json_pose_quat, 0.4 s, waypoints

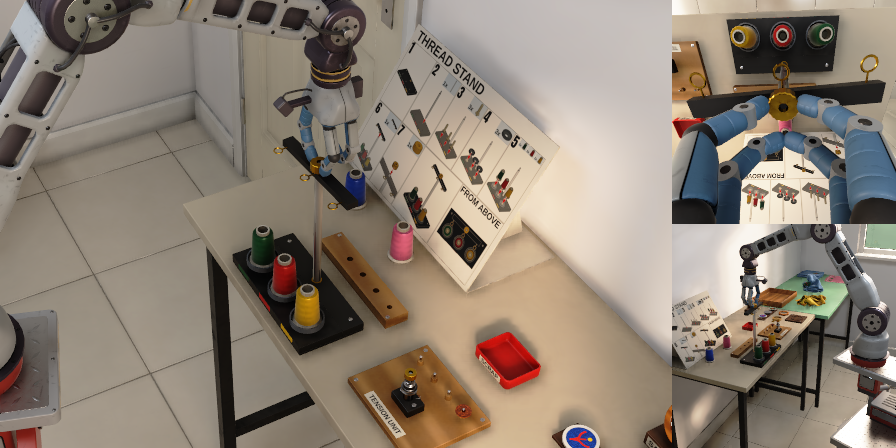R 453 -573 277, 0 0 -100, 95 30 0, 22, tips 18 -19 146, 18 19 146, -18 6 142, -18 -6 142. Camera -892 -281 1363, 73 -17 -66, -20 -98 3
{"arm": {"position": [0.453, -0.573, 0.277], "rotation": [0.001, 0.591, 0.807, -0.002], "gripper": 0.022, "thumb": [0.018, -0.019, 0.146], "index": [0.018, 0.019, 0.146], "middle": [-0.018, 0.006, 0.142], "ring": [-0.018, -0.006, 0.142]}}

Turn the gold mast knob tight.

{"arm": {"position": [0.436, -0.569, 0.277], "rotation": [0.004, 0.899, 0.438, 0.000], "gripper": 0.007, "thumb": [0.018, -0.012, 0.144], "index": [0.018, 0.008, 0.143], "middle": [-0.018, 0.009, 0.143], "ring": [-0.018, -0.009, 0.143]}}
